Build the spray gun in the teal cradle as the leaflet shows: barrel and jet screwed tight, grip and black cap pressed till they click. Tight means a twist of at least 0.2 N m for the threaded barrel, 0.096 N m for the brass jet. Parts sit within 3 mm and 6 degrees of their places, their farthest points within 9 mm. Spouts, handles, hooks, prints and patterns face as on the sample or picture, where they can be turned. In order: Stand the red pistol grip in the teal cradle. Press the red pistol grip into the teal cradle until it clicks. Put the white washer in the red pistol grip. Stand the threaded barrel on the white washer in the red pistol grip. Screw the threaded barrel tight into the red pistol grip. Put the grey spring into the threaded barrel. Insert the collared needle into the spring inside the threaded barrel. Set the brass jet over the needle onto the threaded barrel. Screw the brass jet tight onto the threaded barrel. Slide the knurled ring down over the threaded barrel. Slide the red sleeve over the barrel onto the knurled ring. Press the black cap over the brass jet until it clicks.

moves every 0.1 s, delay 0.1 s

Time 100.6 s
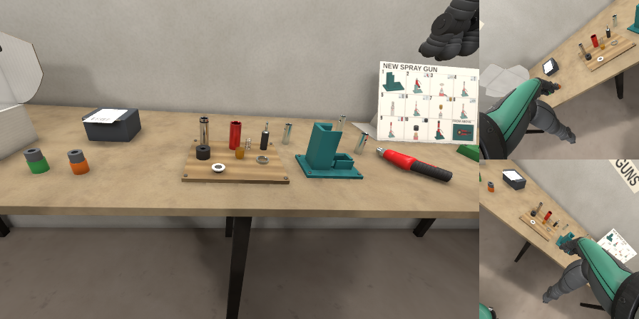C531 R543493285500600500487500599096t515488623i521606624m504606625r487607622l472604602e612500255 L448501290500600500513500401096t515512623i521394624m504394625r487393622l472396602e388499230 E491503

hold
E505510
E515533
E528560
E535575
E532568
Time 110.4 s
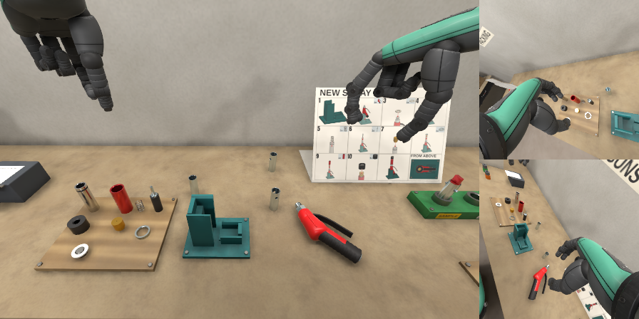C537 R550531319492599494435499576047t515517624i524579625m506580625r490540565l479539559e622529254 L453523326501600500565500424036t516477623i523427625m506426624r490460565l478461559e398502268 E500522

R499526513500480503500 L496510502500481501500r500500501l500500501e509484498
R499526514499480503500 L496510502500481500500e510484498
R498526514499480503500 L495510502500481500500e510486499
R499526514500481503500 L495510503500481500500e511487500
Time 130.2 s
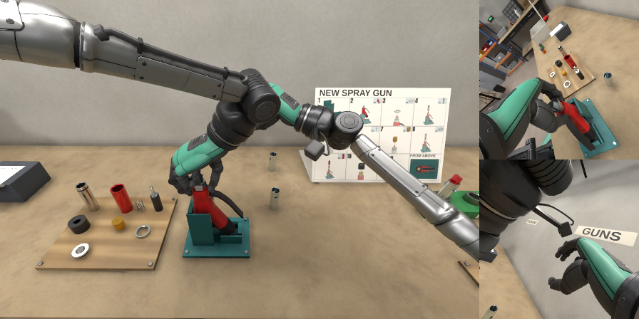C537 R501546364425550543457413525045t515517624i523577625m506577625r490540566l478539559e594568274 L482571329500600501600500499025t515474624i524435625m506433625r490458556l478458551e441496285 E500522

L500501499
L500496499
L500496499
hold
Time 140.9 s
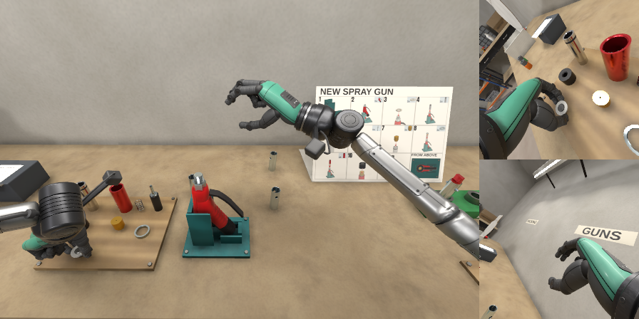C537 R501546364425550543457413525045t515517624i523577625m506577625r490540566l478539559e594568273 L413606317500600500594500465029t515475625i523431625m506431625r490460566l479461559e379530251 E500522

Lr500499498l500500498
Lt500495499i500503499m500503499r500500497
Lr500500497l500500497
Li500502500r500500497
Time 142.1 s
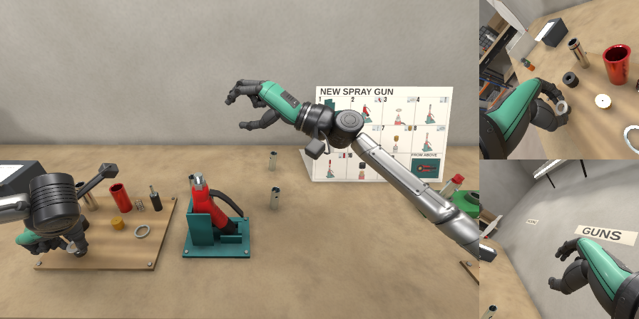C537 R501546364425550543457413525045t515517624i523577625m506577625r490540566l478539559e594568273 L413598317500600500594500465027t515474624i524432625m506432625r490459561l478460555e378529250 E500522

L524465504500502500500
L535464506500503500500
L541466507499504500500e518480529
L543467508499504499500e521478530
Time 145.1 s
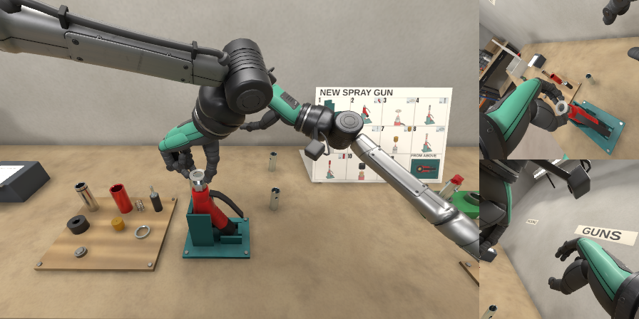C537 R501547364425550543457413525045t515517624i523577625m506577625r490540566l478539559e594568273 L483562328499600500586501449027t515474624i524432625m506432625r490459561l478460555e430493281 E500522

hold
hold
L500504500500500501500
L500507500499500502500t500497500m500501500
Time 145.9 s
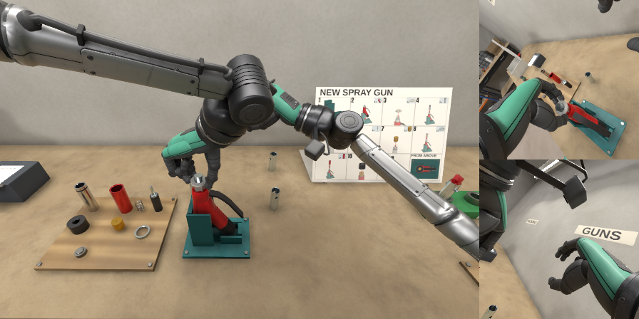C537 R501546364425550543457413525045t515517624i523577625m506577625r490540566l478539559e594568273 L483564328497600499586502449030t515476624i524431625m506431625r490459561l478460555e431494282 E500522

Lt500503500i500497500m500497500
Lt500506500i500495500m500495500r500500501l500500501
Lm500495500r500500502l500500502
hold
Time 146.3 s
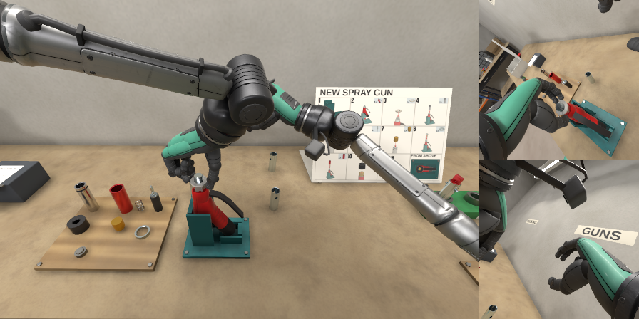C537 R501547364425550543457413525045t515517624i523577625m506577625r490540566l478539559e594568273 L483564328497600499586502449039t515480624i524426625m506426625r490459562l478460556e431494282 E500522

Lr500500502l500500502
Lr500500502
Lr500500502
Ll501500501
Lr500501501
Lr500501501
L500498499l500501501
L500490499
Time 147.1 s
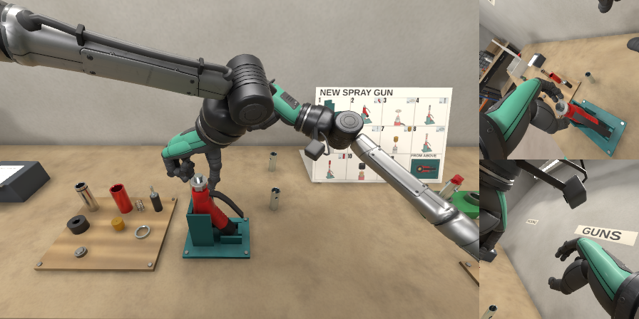C537 R501546364425550543457413525045t515517624i523577625m506577625r490540566l478539559e594568273 L483564328497600499586502449042t515482624i524425625m506425625r490460566l479460559e431494282 E500522

L499481500
L491472502e492489490
L480470505499500499500e484489487
L465480508e472495486
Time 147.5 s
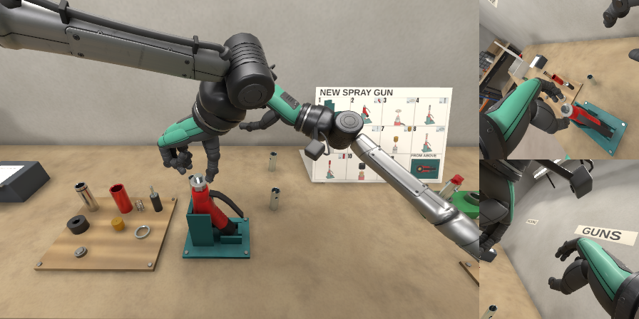C537 R501546364425550543457413525045t515517624i523577625m506577625r490540566l478539559e594568273 L480556328497600499586502449042t515482624i524425625m506425625r490460566l478461559e427491279 E500522

L454494511499500499500e464503487
L448504513500500499500e462508487
L448507514e463510486
L448508513e466511485
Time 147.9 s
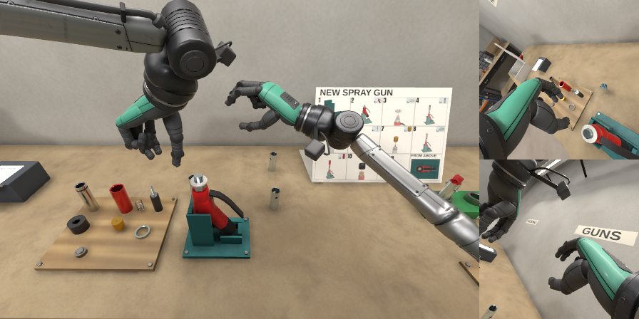C537 R502546364425550543457413525045t515517624i523577625m506577625r490540566l478539559e594568273 L462554333499600498586500449042t515482624i524425625m506425625r490460566l478461559e412493273 E500522

L449508512e469511485
L449508512501500500500e471512484
L448507512e473513484
L448509512e473519486
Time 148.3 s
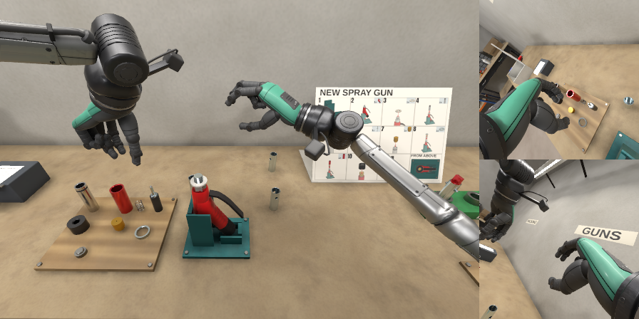C537 R502546364425550543457413525045t515517624i523577625m506577625r490540566l478539559e594568273 L441557339500600499586499449042t515482624i524425625m506425625r490460566l478461559e400498267 E500522

L448508513e474524488
L449509512e478520487
L449510512e481520488
L452515511e483521489
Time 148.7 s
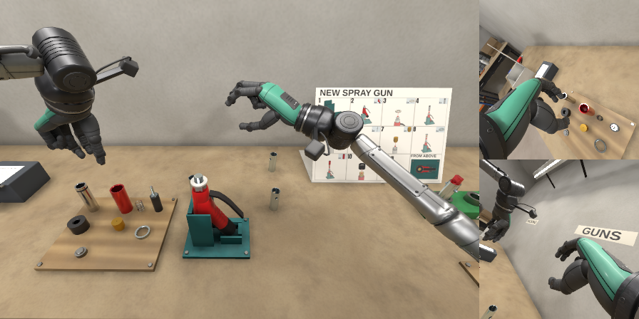C537 R502547364425550543457413525045t515517624i523577625m506577625r490540566l478539559e594568273 L419561345500600499586499449042t515482624i524425625m506425625r490460566l478461559e390507262 E500522

L456524510
L468534508e490523497
L480539505e492523499
L491535502e496516501
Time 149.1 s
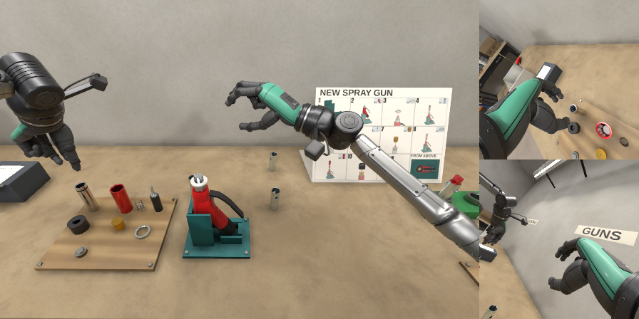C537 R501547364425550543456413525045t515517624i523577625m506577625r490540566l478539559e594568273 L404572349500600499586499449042t515482624i524425625m506425625r490460566l478461559e386517260 E500522

L496524500
L500512500
L501504499501500500500
L501500500
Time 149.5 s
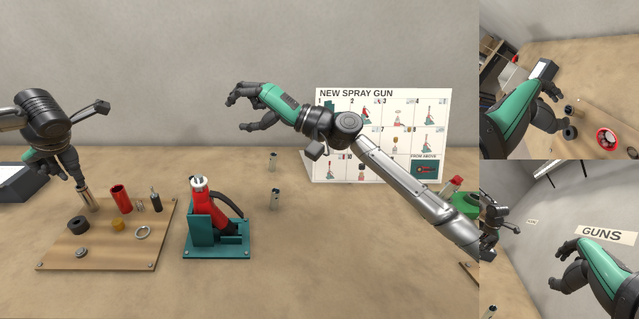C537 R502547364425550543457413525045t515517624i523577625m506577625r490540566l478539559e594568273 L402581349500600500586500449042t515482624i524425625m506425625r490460566l478461559e385519261 E500522

hold
hold
hold
L501506500
L501512501
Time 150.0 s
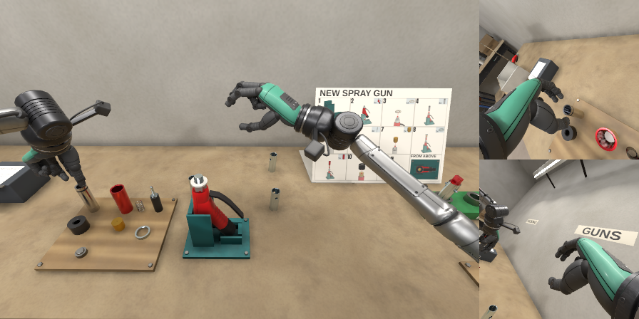C537 R501547364425550543457413525045t515517624i523577625m506577625r490540566l478539559e594568273 L402582350500600500586500449042t515482624i524425625m506425625r490460566l478461559e385519261 E500522

L501516501
L501516501
L500514500
L500510499
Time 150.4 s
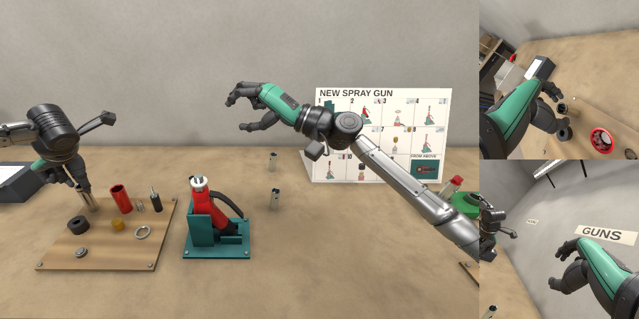C537 R501547364425550543457413525045t515517624i523577625m506577625r490540566l478539559e594568273 L403588350500600500586500449042t515482624i524425625m506425625r490460566l478461559e386521262 E500522

L500506499
hold
hold
Lt500497500i500503500m500503500
Lt500495500i500505500m500505500
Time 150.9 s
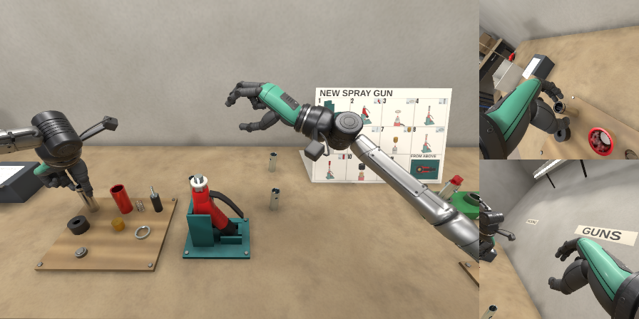C537 R502547364425550543457413525045t515517624i523577625m506577625r490540566l478539559e594568273 L403590350500600500586500449041t515481624i524426625m506425625r490460566l478461559e386522262 E500522

Lt500495500
Lt500495500i500505500m500505500
Lt500496500i500505500m500505500
Lt500496500i500505500m500505500
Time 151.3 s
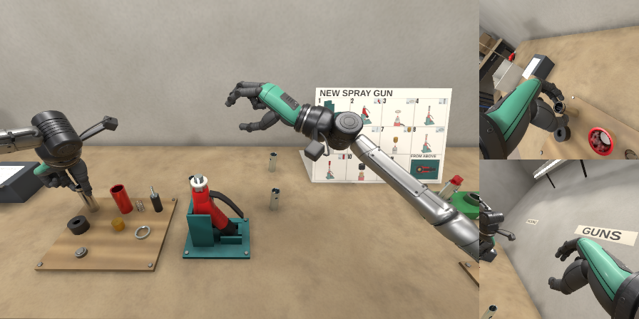C537 R502547364425550543457413525045t515517624i523577625m506577625r490540566l478539559e594568273 L403590350500600500586500449029t515475625i524432625m506432625r490460566l478461559e386522262 E500522

Lt500496500i500505500m500505500
Lt500495500i500505500m500505500
Lt500495500i500505500m500505500
Lt500499500i500501500m500501500
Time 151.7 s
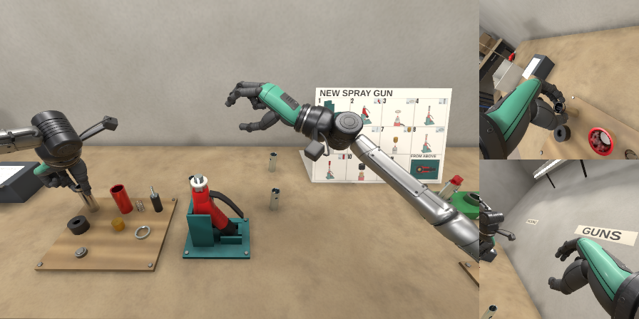C537 R501547364425550543457413525045t515517624i523577625m506577625r490540566l478539559e594568273 L403590350500600500586500449020t515472625i524437626m506437626r490460566l478461559e386522262 E500522

Lt500495498i499502499m500502499
Lt500490497i499503499m500503498r500500497l501500497
Lt501488496i499505498m500505497
Lr500500497
Lt501489497i499506498m500506498r500500497l501499498
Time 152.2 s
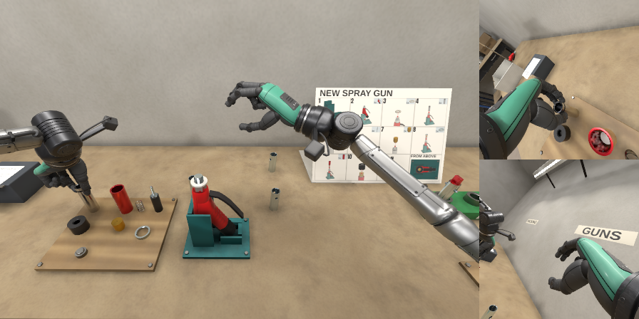C537 R501547364425550543457413525045t515517624i523577625m506577625r490540566l478539559e594568273 L403590350500600500586500449019t516471624i524437625m506436625r490460563l479461557e386522262 E500522

Lr500500497l501499498
Ll500500498
Lr500500497l500500498
hold
L500496500r500499497l500499498
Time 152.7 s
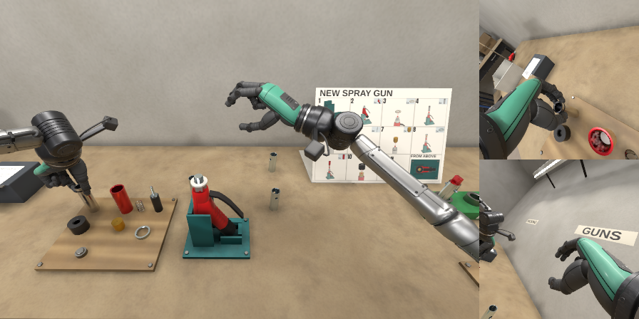C537 R501547364425550543457413525045t515517624i523577625m506577625r490540566l478539559e594568273 L403590350500600500586500449019t516471624i524437625m506437625r490460559l479460554e386522262 E500522

L500490500
L500482500
L500476499r500499499l500499499e499491498
L506469498500498500500e502488499
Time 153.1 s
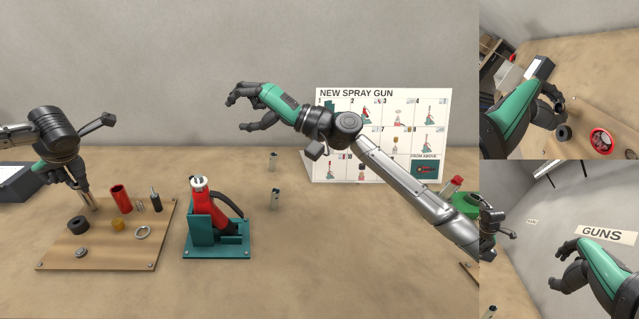C537 R502547364425550543457413525045t515517624i523577625m506577625r490540566l478539559e594568273 L402586350500600500586500449019t516471624i524437625m506437625r490459557l479459552e385520261 E500522

L516463496500494500500e506487504
L528462493500490500500r499499499l500500499e511483509
L538466490500486500500
L544468489500484500500
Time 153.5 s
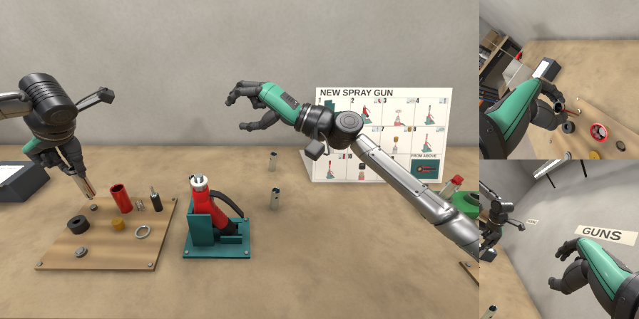C537 R501546364425550543456413525045t515517624i523577625m506577625r490540566l478539559e594568273 L410571347500600500591500458019t516471624i524437625m506437625r490458556l478458551e390513264 E500522

L547470489499483500500
L547470488499484500500
L547471488500484500500e532476519
L546471488500484500500e537467514
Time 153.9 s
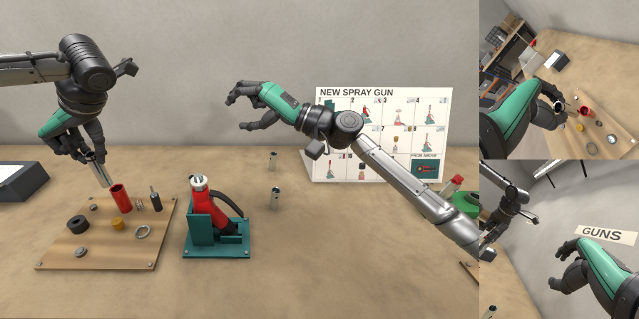C537 R501546364425550543456413525045t515517624i523577625m506577625r490540566l478539559e594568273 L429559342500600500598500480019t516471624i524437625m506437625r490458556l478459551e400506272 E500522

L547469488500484500500e543461510
L547470488499485499500e544466508
L546470489500486499500e544470505
L545471488500486500500e543478505
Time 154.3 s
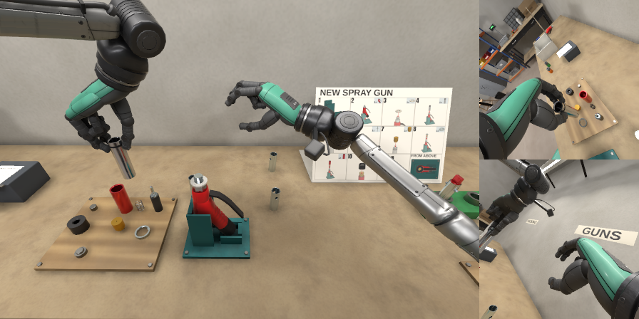C537 R501547364425550543457413525045t515517624i523577625m506577625r490540566l478539559e594568273 L450546337500600500600500505019t516471624i524437625m506437625r490458556l478459551e418492276 E500522

L545470488500486500500e545479502
L547472488500486499500e549477497
L548475487500487499500e555477492
L547484487500489500500e552484492
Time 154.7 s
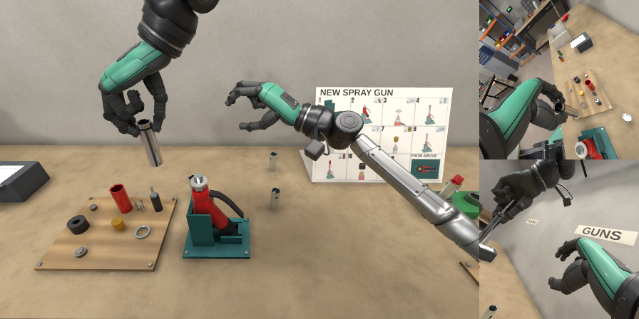C537 R501547364425550543456413525045t515517624i523577625m506577625r490540566l478539559e594568273 L466536332500600501597500522019t516471624i524437625m506437625r490458556l478459551e438483275 E500522

L542497489500492500500e541494496
L530509492500495499500
L515517496499497499500
L505515498
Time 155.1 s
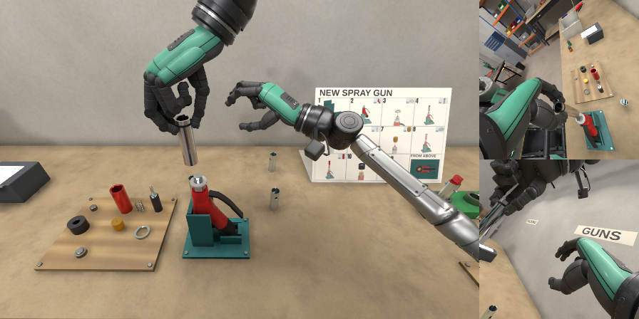C537 R501547364425550543457413525045t515517624i523577625m506577625r490540566l478539559e594568273 L481537328500600501594500533019t516471624i524437625m506437625r490458556l478459551e450482275 E500522

L501507499
hold
hold
hold
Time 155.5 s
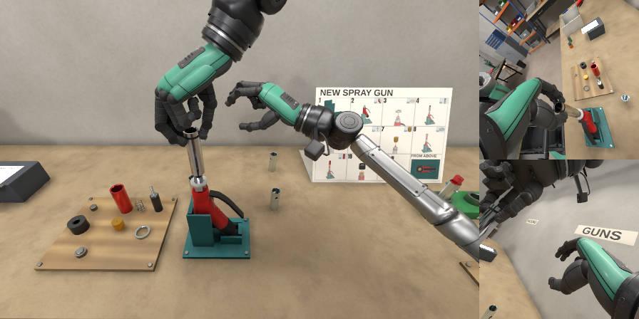C537 R501547364425550543457413525045t515517624i523577625m506577625r490540566l478539559e594568273 L482540328500600500594500533019t516471624i524437625m506437625r490458556l478459551e450483275 E500522

L500501501498500501500
L500504501497500501500
L501506501497500501500
L500508500
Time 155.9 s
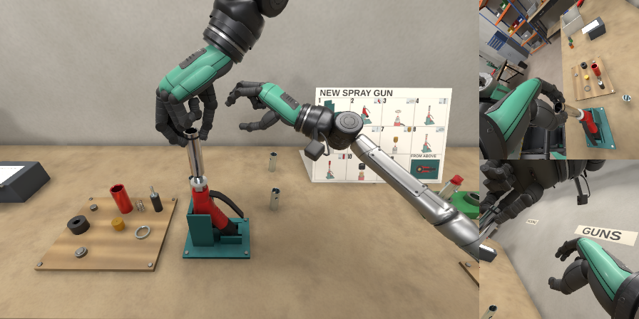C537 R501547364425550543457413525045t515517624i523577625m506577625r490540566l478539559e594568273 L482541328499600497594502533019t516471624i524437625m506437625r490458556l478459551e451485277 E500522

L500508499
L500507499
L500504499t500490498m500507497r500499500
hold
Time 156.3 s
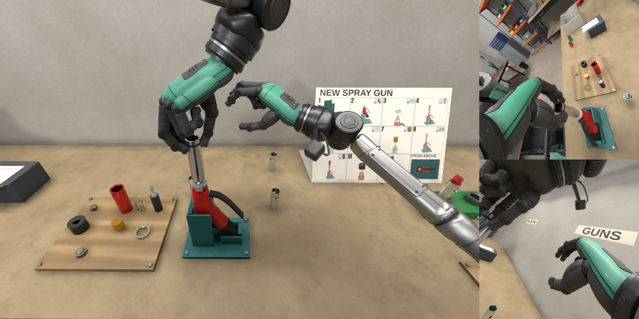C537 R501547364425550543457413525045t515517624i523577625m506577625r490540566l478539559e594568273 L482544328499600496594502533019t516471624i524438625m506437625r490458556l478459551e451485277 E500522

hold
hold
L500501500500514500500t500486497e499493494
L500501500500528500500t500486496m499507497
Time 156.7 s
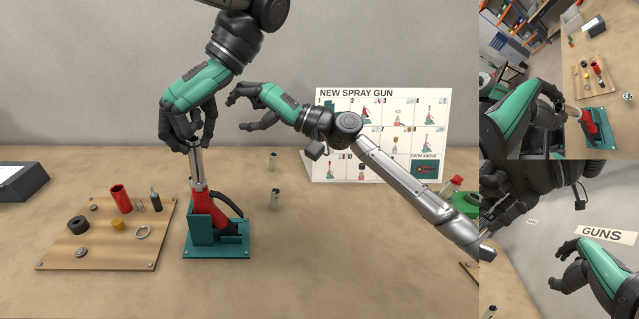C537 R501547364425550543457413525045t515517624i523577625m506577625r490540566l478539559e594568273 L482544328499600496596502527018t516471624i524438625m506437625r490457556l478459551e451484276 E500522

L500500500500542500500t500486496e476491492
L500501500500550500500i499506498e461497496
L499501501501555500500
L499500501501556500500
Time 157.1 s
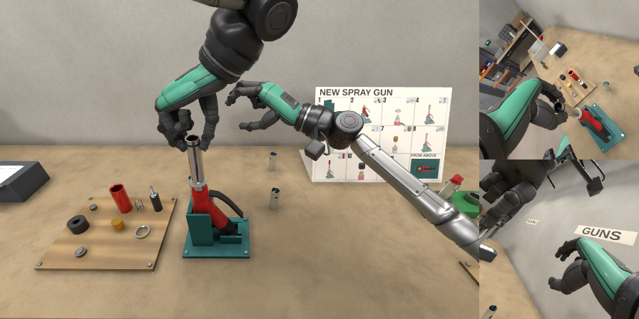C537 R501546364425550543457413525045t515517624i523577625m506577625r490540566l478539559e594568273 L482544329497600498592502462018t516471624i524438625m505438624r490457556l478459551e437482274 E500522

L500500500501556501500e449504489
L499500501501556501500e443518494
L499500501501556500500
L498501501501556500500
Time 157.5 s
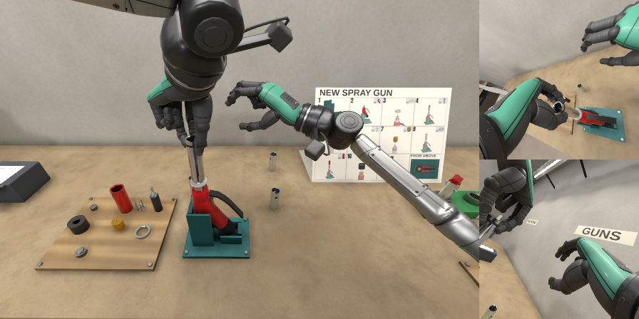C537 R501546364425550543457413525045t515517624i523577625m506577625r490540566l478539559e594568274 L483544328496600501537502407018t516471624i524439624m505438624r490457556l478459551e415487270 E500522

L498501501501556500500e450528485
L498501502500555500500
L498501502500554500500t498485496i499505499m501505498
L498501502500554500500e473532495
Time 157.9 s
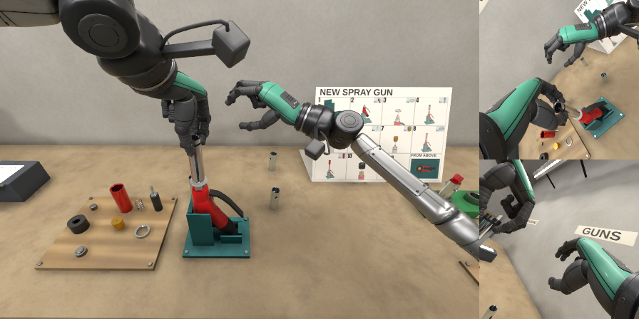C537 R501546364425550543457413525045t515517624i523577625m506577625r490540566l478539559e594568274 L483544328498600503461502408018t517471624i524438625m506439624r490457556l478459551e398499266 E500522

L498502502501554499500
L498502502501553499500e491534510
L498502502500553499500
L499503503499555500500
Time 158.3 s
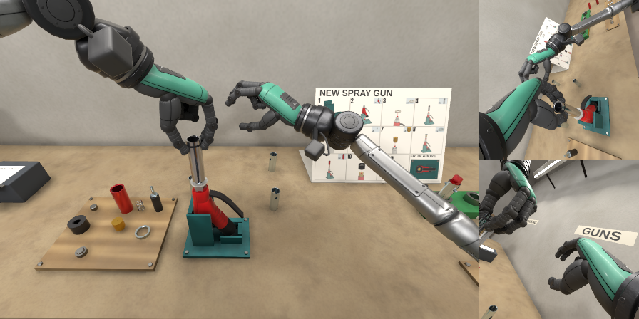C537 R502547364425550543457413525045t515517624i523577625m506577625r490540566l478539559e594568274 L483544328501600504405502469018t517470624i524437625m506438625r490457556l478459551e394512269 E500522

L499503502499556500500
L499503502500556499500e530512531
L500503501499556499500t497488496i499508498
L500503501499556500500
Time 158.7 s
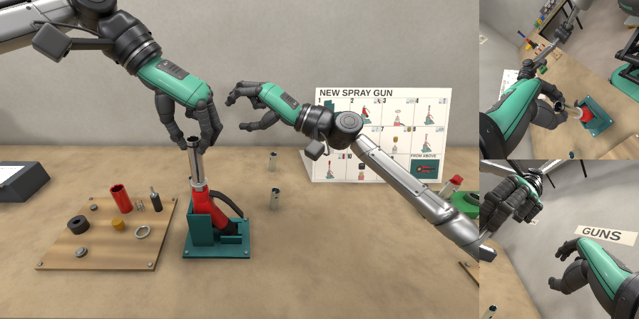C537 R501546364425550543456413525045t515517624i523577625m506577625r490540566l478539559e594568274 L483544328504600502407502537018t516470624i524437625m506437625r490457556l478459551e405517281 E500522

L500503501499550500500e544500525
L500503500500540500500
L500502500500524501500
L500502500499510501500
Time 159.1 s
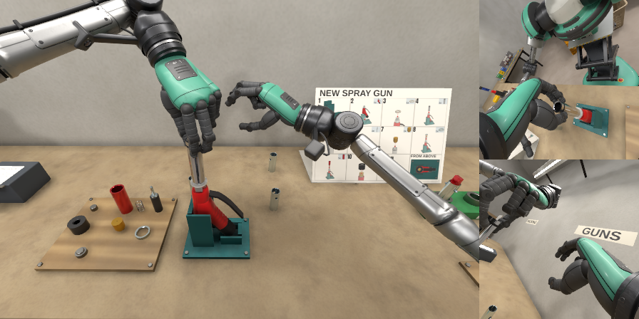C537 R501547364425550543457413525045t515517624i523577625m506577625r490540566l478539559e594568274 L483544328505600500442503581018t515470624i524438625m506437624r490457556l478459551e419518289 E500522

hold
hold
L500503500t500489497i499505498m499506498
Lt500495499i499502499m500502499e500498500
Lt500501500i500499500m500499500
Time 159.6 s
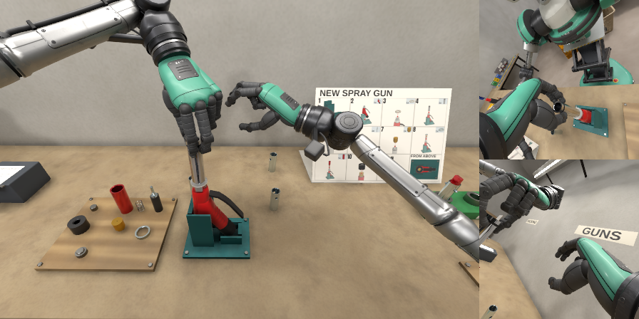C537 R501547364425550543457413525045t515517624i523577625m506577625r490540566l478539559e594568274 L483544328504600500443503582018t515471624i524438625m506437624r490457556l478459551e420517289 E500522

L500502501t500501500i500499500
Lt500502500i500498500m500498500
Lt500502500i500498500m500498500
Lt500504500i500496500m500496500
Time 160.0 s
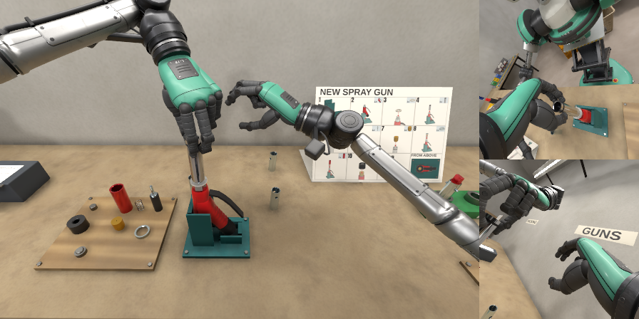C537 R501546364425550543457413525045t515517624i523577625m506577625r490540566l478539559e594568273 L483544328504600499443503582022t515472624i525436625m506435625r490457556l478459551e420517289 E500522

Lt500502500i500496500
hold
Lt500501500i500498500r500502504l500501501
Li499499500m500499500r500501504l501502505
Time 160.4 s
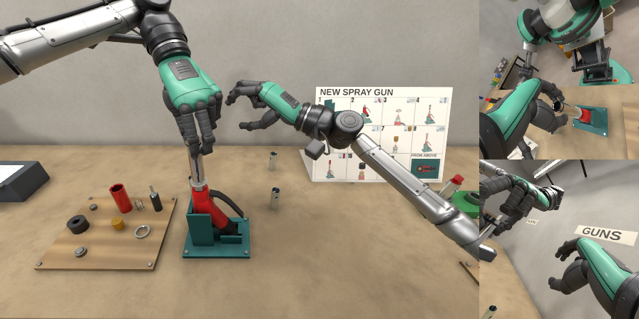C537 R501546364425550543457413525045t515517624i523577625m506577625r490540566l478539559e594568273 L483545328504600499443503582028t515475624i525431625m506432625r490457556l478459551e420517289 E500522

L500500500500490502500r500502507l501501504
L500500500500477504500l501501503
L500499500500462503500r500501505l500501505e469496484
L499499500501452501500r500500502
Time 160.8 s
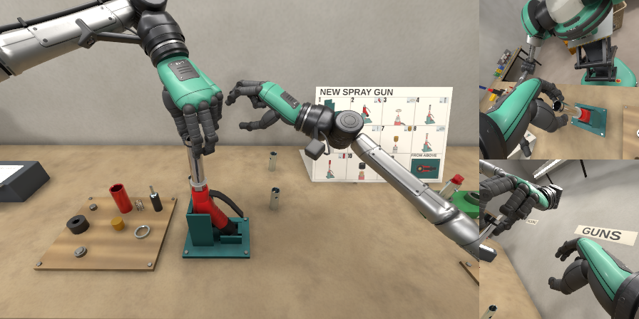C537 R501547364425550543457413525045t515517624i523577625m506577625r490540566l478539559e594568273 L483545328500600500421500562030t514476624i524431625m506431625r490460564l479461556e414516285 E500522

L498498500501446500500r500500502e456493470
L499499500500445499500r500500501
L500498500500445499500e468487468
L500499500501445499500
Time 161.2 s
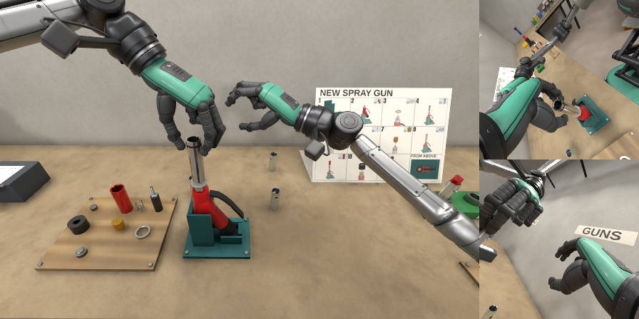C537 R501547364425550543457413525045t515517624i523577625m506577625r490540566l478539559e594568273 L483545329499600499401499489030t514476624i524431625m506431625r490460566l478461559e398513274 E500522

L500498499501445499500
L501498499501447499500e494476480
L501498499500447500500
L501498499500446500500
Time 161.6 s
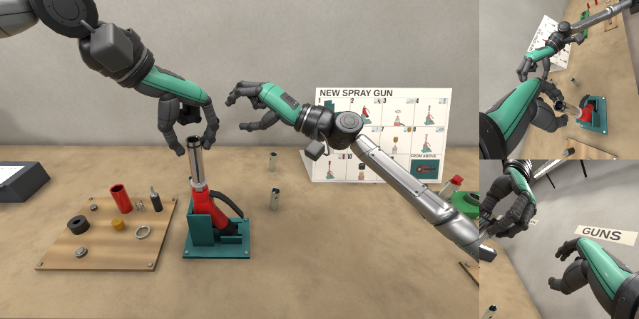C537 R501547364425550543457413525045t515517624i523577625m506577625r490540566l478539559e594568273 L483545328500600500429500430030t514476624i524431625m506431625r490460566l478461559e395503265 E500522

L501499499500445500500e523467500
L501499500501445500500
L501499500500444500500
L501499500500444500500e548471513
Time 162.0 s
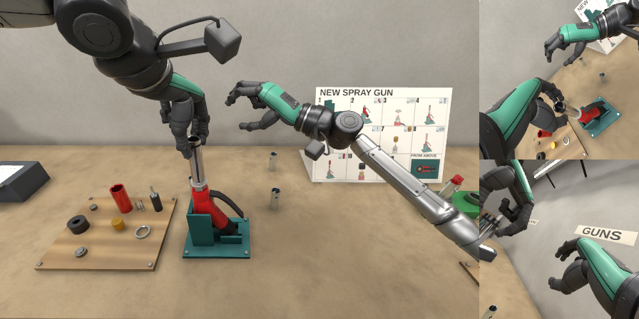C537 R501546364425550543457413525045t515517624i523577625m506577625r490540566l478539559e594568273 L483545328501600500499500400030t514476624i524431625m506431625r490460566l478461559e406491267 E500522

L501499499500444501500
L501499499500445501500e554481514
L501500499499445501500
L501500499499445500500e550497515
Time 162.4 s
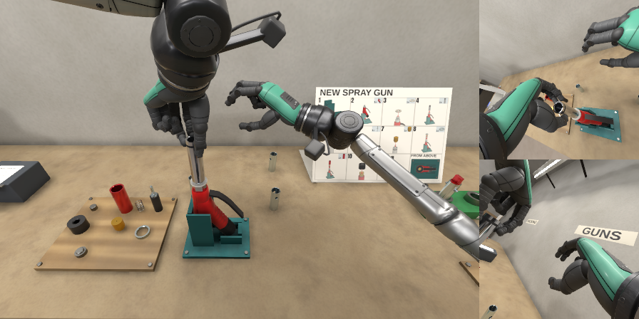C537 R501547364425550543457413525045t515517624i523577625m506577625r490540566l478539559e594568273 L482545328501600501570500429030t514476624i524431625m506431625r490460566l478461559e427483272 E500522

L501501499499445500500
L501500499499445500500
L501500499499451500500t501496500i500504500m500504500e531511514
L500500500499460500500
